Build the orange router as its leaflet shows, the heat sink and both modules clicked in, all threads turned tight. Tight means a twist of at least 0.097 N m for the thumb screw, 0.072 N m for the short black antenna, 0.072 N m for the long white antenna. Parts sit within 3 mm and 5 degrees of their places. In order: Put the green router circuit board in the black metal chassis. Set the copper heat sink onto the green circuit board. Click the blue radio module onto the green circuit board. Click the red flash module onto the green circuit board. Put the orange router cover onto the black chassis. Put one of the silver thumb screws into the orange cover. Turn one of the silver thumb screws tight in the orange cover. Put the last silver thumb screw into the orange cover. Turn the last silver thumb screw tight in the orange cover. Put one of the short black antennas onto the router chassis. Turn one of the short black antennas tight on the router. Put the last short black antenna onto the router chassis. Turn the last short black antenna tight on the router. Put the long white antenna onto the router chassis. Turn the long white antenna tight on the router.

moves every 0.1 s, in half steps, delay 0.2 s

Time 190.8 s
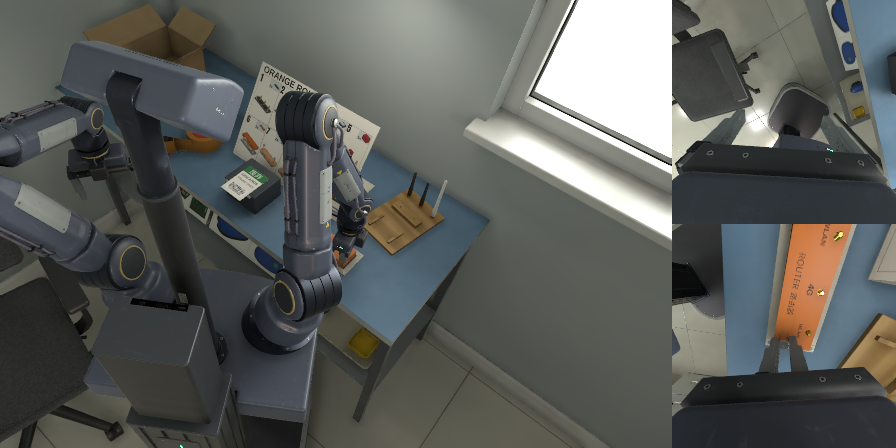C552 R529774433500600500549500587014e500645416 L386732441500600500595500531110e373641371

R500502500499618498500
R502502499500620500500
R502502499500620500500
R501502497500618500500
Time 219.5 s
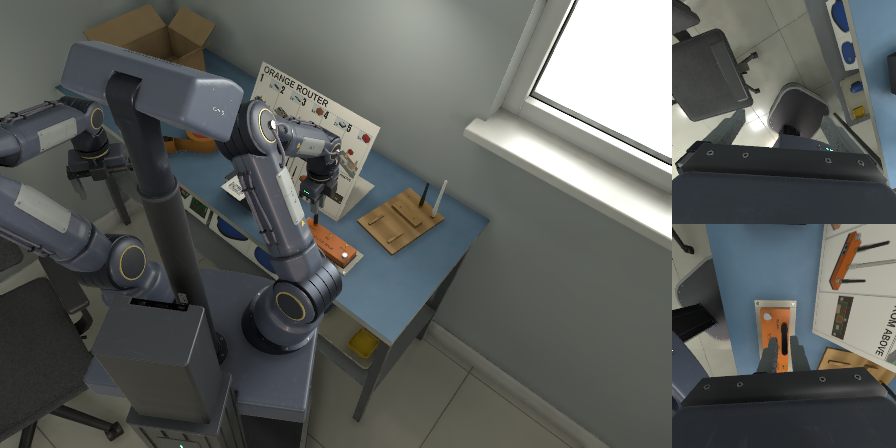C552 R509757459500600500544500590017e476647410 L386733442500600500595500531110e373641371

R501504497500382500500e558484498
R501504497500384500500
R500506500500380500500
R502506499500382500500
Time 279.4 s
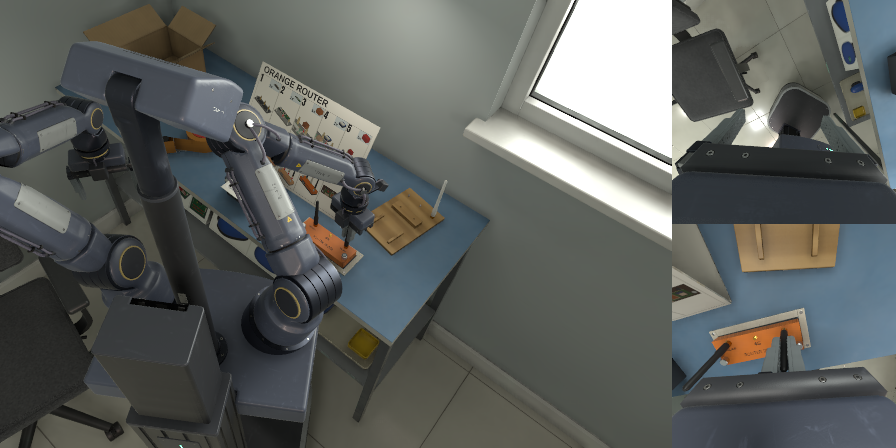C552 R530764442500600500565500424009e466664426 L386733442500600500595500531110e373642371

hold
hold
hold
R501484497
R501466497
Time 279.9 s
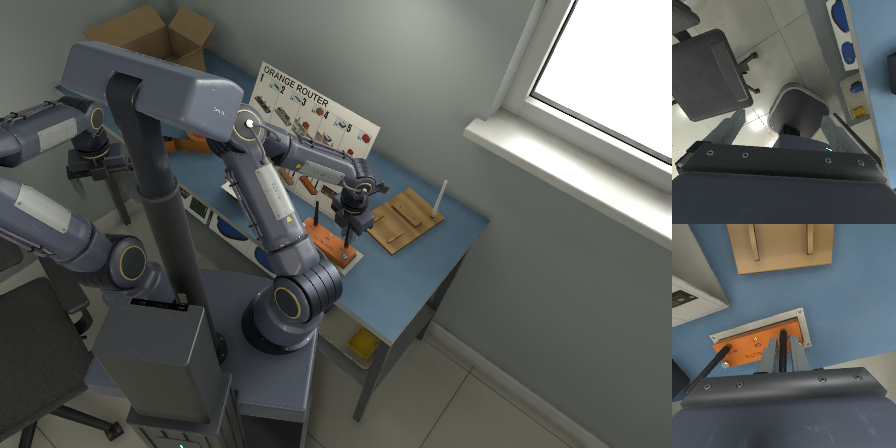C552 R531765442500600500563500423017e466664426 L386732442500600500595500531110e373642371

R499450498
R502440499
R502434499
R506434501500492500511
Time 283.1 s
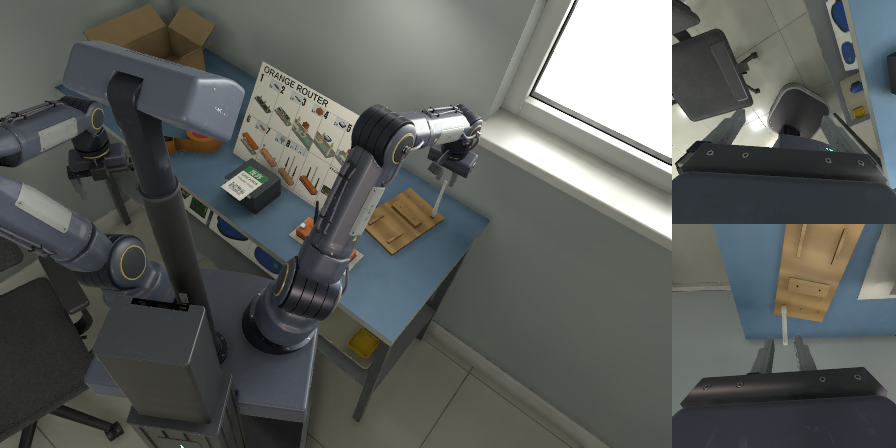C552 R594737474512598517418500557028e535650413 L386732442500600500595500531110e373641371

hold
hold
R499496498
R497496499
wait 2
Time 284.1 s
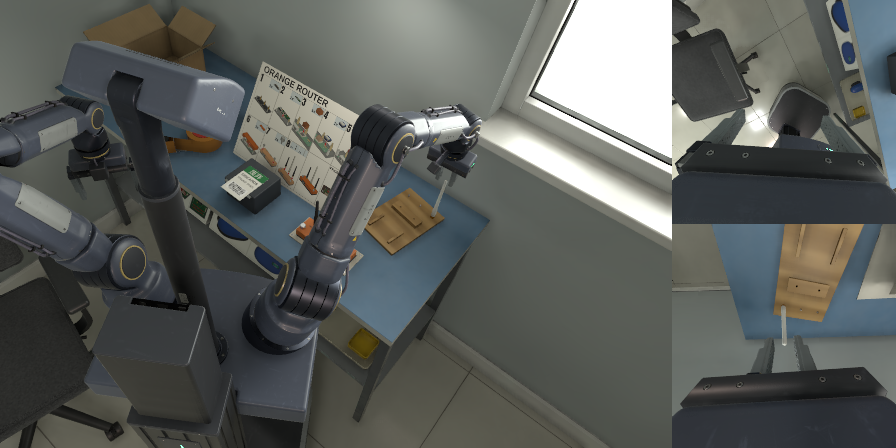C552 R593737474512598517418500557028e534649413 L386732441500600500595500531110e373641371

R504540507
R504544507
R504542507
R506544506
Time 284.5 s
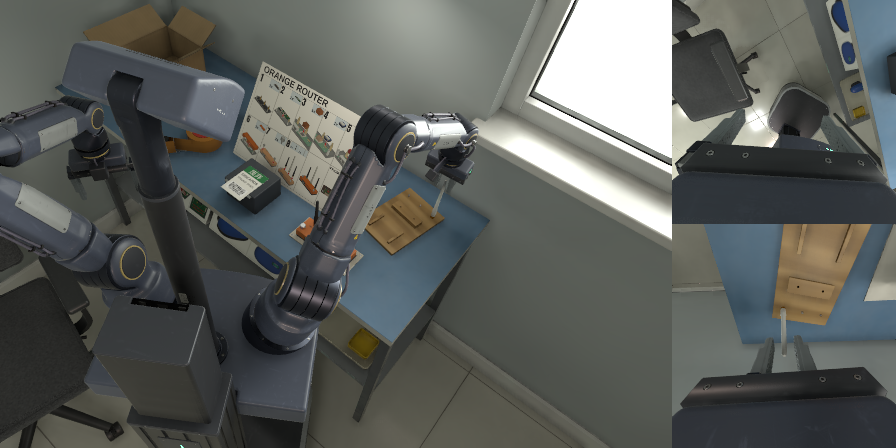C552 R594746475512598517418500557028e536652417 L386732442500600500595500531110e373641371

R503542505
R503534505
R502524503e502514518
R501512502
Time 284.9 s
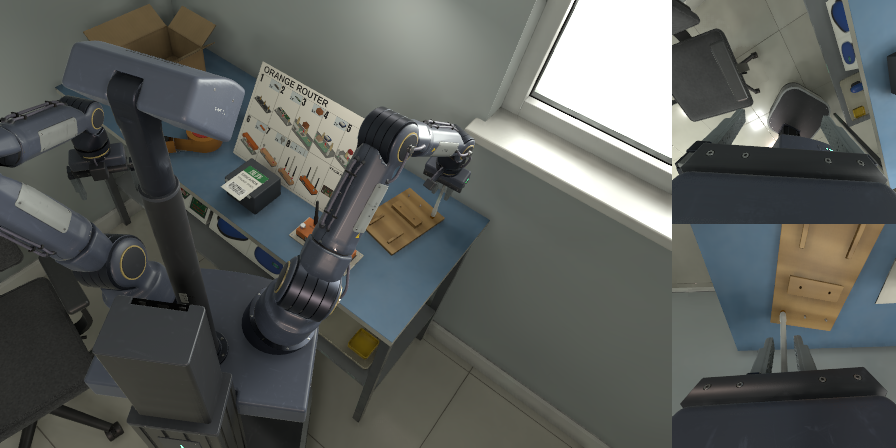C552 R595755477512598517418500557028e538657422 L386732442500600500595500531110e373641371

R499502498
hold
hold
hold
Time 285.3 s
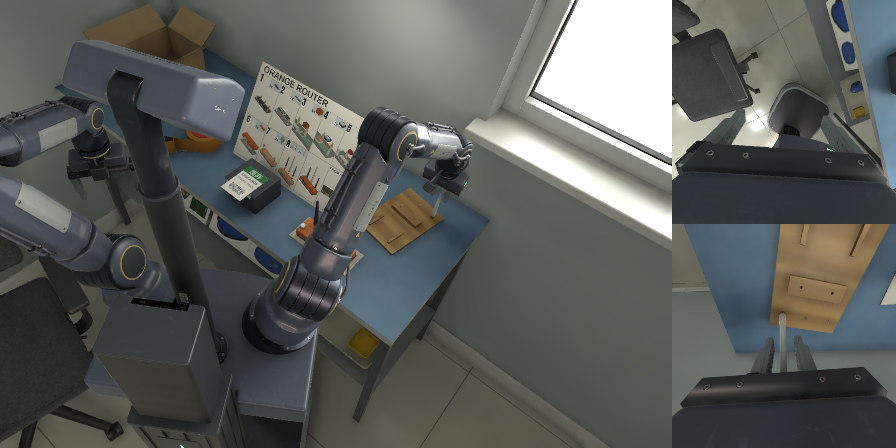C552 R595758477512598517418500557028e539659424 L386732442500600500595500531110e373641371

R501500497
R501500494500500500472
hold
hold
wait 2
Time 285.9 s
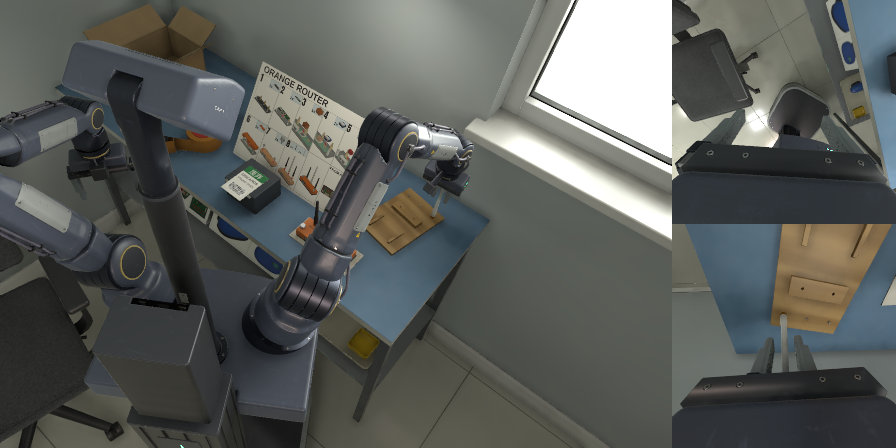C552 R596758477512598517418500557028e539658424 L386732441500600500595500531110e373641371

hold
hold
hold
R499486498
R499472498500498500500
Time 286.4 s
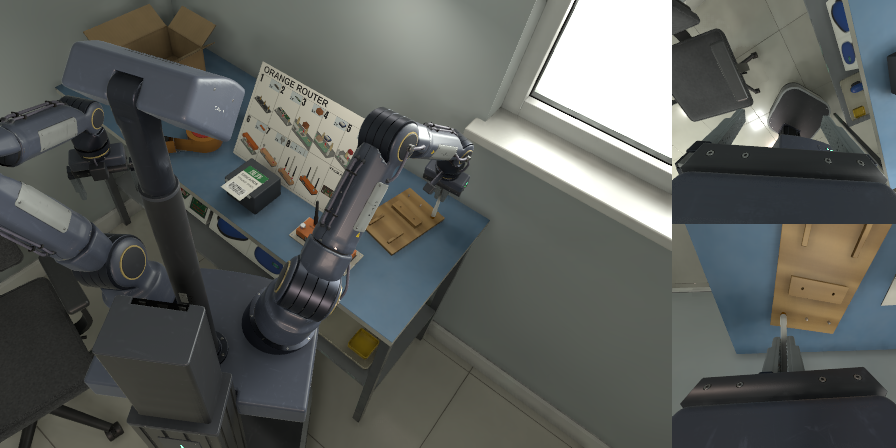C552 R596758477512598517418500557007e539658424 L386732442500600500595500531110e373641371

R495460496500494500500
R485454495500484500500
R462458489500458500500
R440468481500432500500
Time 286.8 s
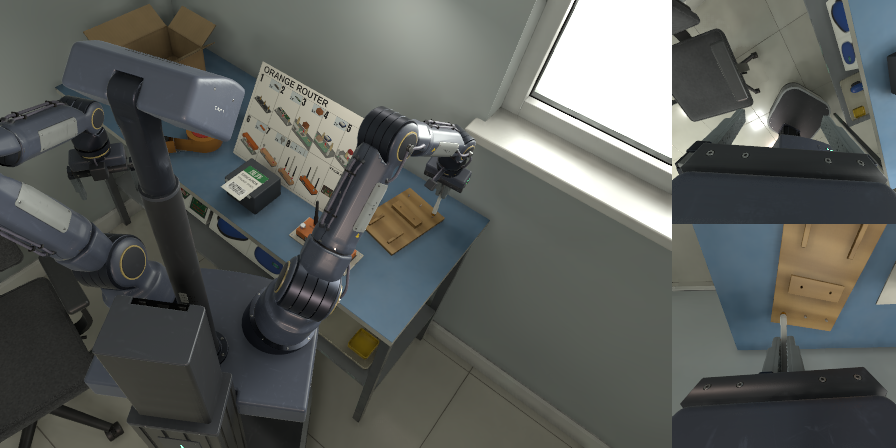C552 R595753477512598517417500556007e538656421 L386732442500600500595500531110e373641371

R427478476500416500500
R424486475500410500500
R424490475500412500500
R422490474498410501500
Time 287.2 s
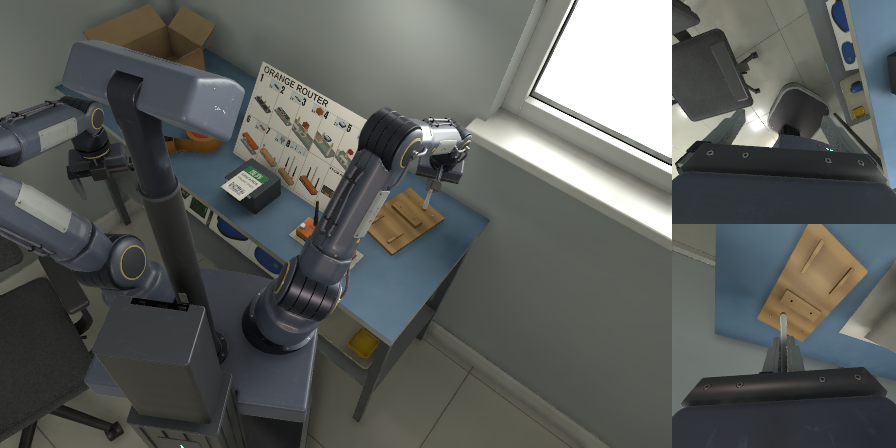C552 R584746474503598521401500514007e538649411 L386732441500600500595500531110e373641371

R422490472498410501500
R427490471500412500500
R427490471501412502500
R423490469500410500500
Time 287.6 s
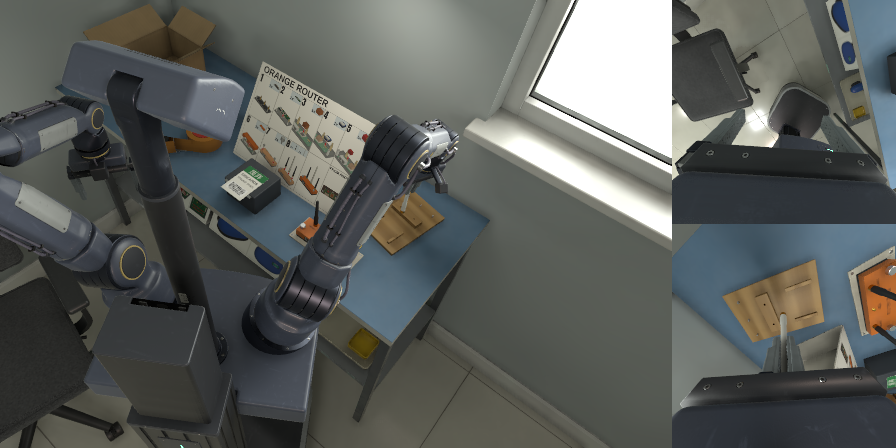C552 R568745468490598518414500449007e539646401 L386732442500600500595500531110e373641371

R426490470500410500500
R427490471500412500500
R428492470498412501500
R426490470498410501500e487494494
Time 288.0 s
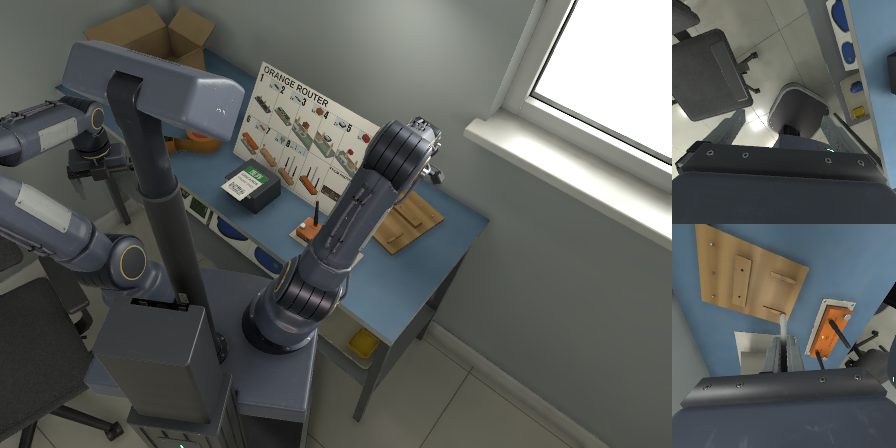C552 R551743462481598508464501407007e538644396 L386732442500600500595500531110e373641371

R428490470500410500500
R428490470500410500500
R434494471500414500500
R437500472500418500500
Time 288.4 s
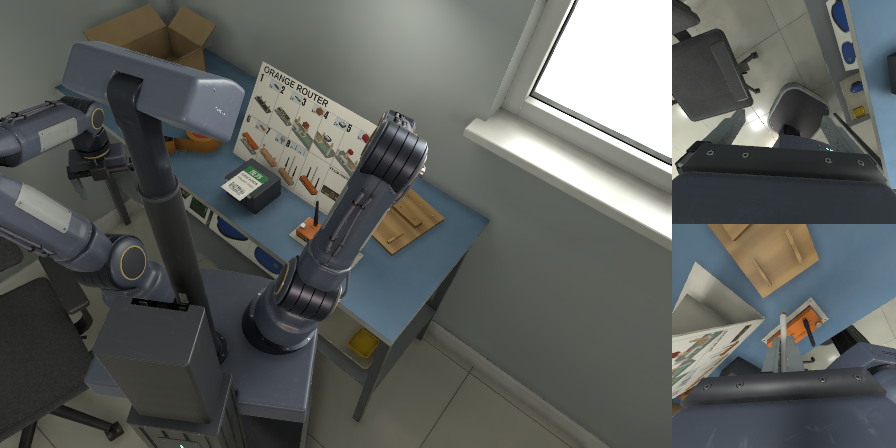C552 R536741457481598494530500405007e536643394 L386732442500600500595500531110e373641371

R447516477498432501500
R460532483499448503500
R477538491501472502500
R492532495
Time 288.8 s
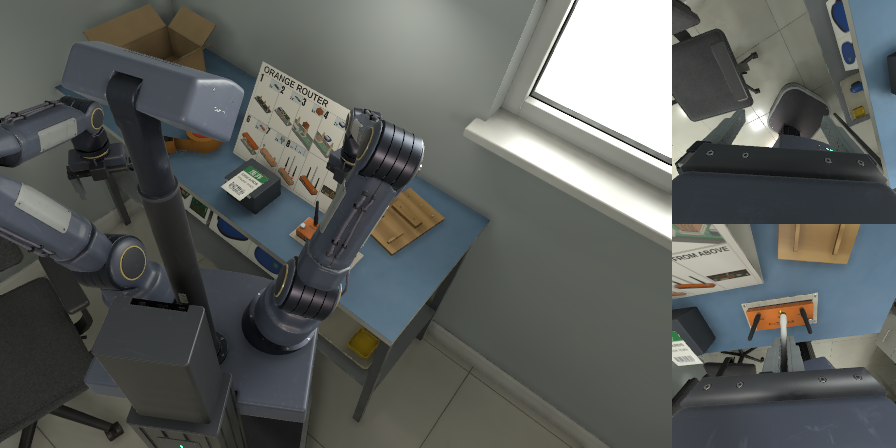C552 R523742451488598484579500438007e535642395 L386732441500600500595500531110e373641371

R501524497500498500500
R501518497
R500508500
hold
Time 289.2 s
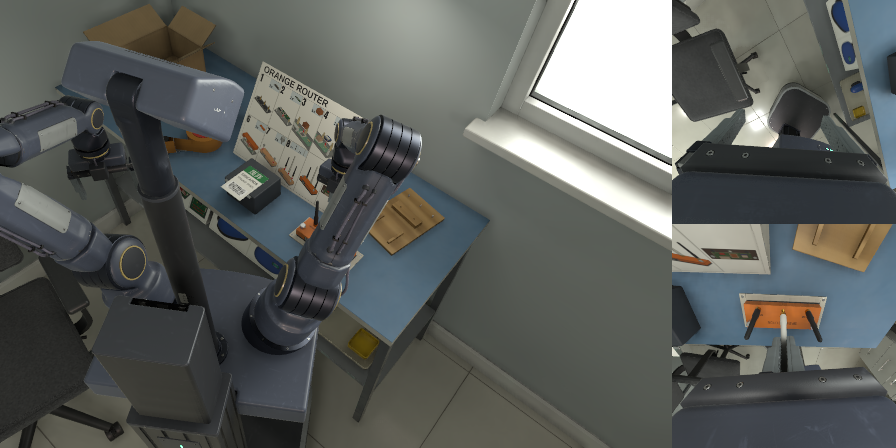C552 R520749450489598482586500449007e535643400 L386732442500600500595500531110e373641371

hold
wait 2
R501500497
R501502497
R499506498
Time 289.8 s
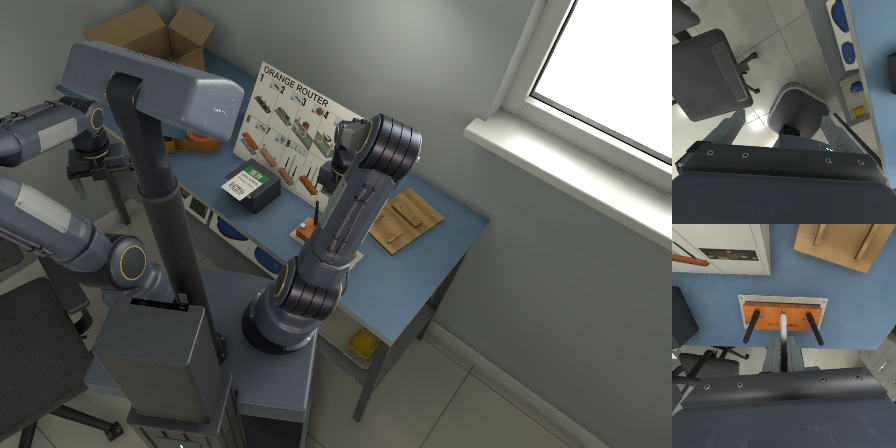C552 R520750450489598482586500449007e535644401 L386732442500600500595500531110e373641371

R499508498
R499510498
R501510497
hold
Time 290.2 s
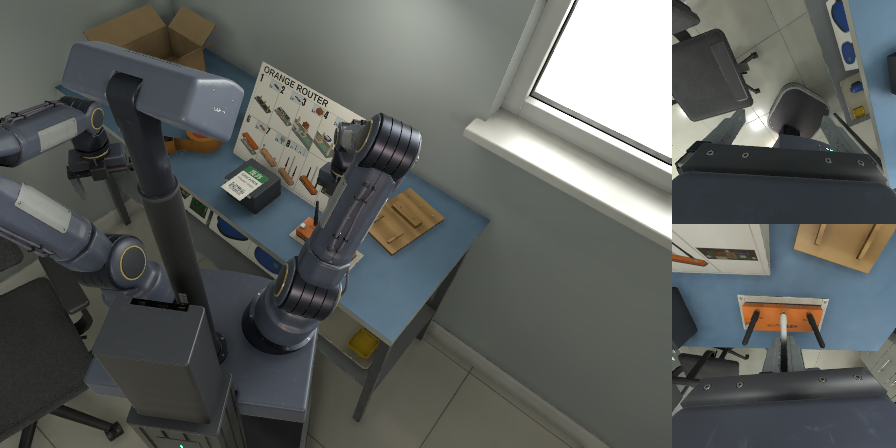C552 R520752450489598482586500449007e535644401 L386732442500600500595500531110e373641371

hold
R501502497500500500510
hold
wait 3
R499500498
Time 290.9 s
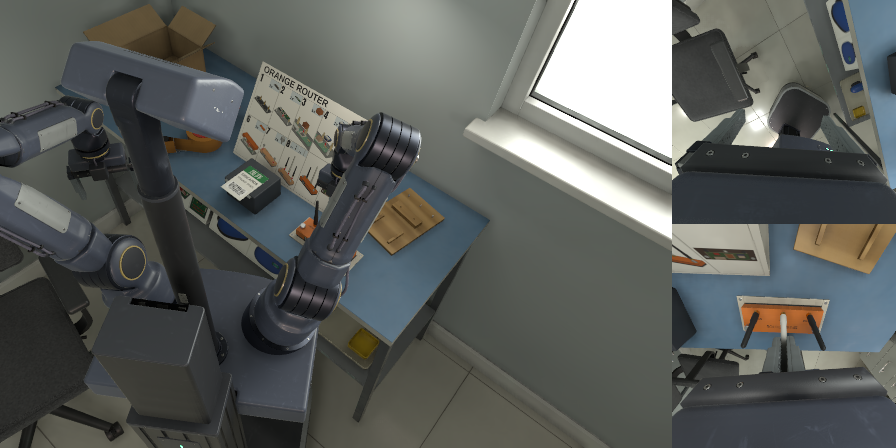C552 R520753450489598482586500449007e535644402 L386732441500600500595500531110e373641371

R499498498502500499500
R499498498503494498500
R502498499508486497500
R502500499515474493500
